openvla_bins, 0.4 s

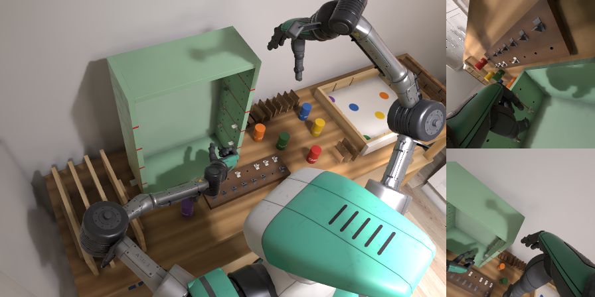R 150 -214 866, -10 57 81, -46 -75 47, 96, tips 15 -12 123, 21 106 124, 4 106 125, -13 107 122, -28 104 102. L -22 -2 1205, -30 -69 65, -72 -28 -63, 9, tips 15 -30 125, 15 -64 125, 6 -43 74, -10 -40 66, -21 -39 60. Base. Camera 1126, 10 -57 -81

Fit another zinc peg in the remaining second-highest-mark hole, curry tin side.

128 128 128 128 128 128 255 128 128 128 128 128 128 128 128 128 128 128 128 128 128 128 133 144 126 91 141 84 25 128 128 128 128 128 128 128 128 128 128 128 128 128 128 128 128 128 128
